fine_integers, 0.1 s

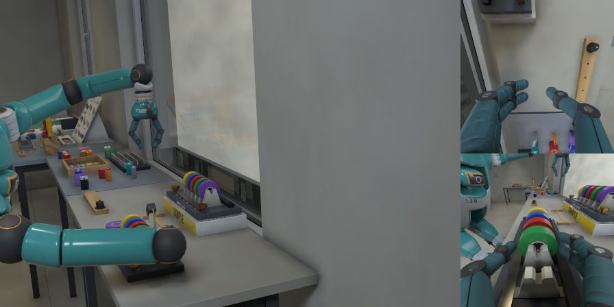R 513 -266 61, -23 94 -23, 97 24 2, 66, tips 0 -42 145, 12 41 147, -12 41 147. L 539 330 192, -1 1 -100, -99 -16 0, 28, tips 0 23 145, 12 -22 147, -12 -22 147. Base. Camera 547 -1529 487, 14 97 -18, 99 -16 -6
51318,-26589,6129,-11653,-15172,-9457,6602,0,-4206,14520,1152,4080,14703,-1152,4132,14651,53911,33014,19190,-23970,20297,118,2750,0,2262,14546,1151,-2197,14683,-1152,-2200,14686,0,0,0

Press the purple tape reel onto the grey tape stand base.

51323,-26591,6132,-11654,-15172,-9458,6619,0,-4209,14521,1151,4119,14705,-1152,4144,14643,53910,33015,19186,-23970,20296,119,2690,0,2223,14493,1152,-2153,14662,-1151,-2190,14692,3,5,1
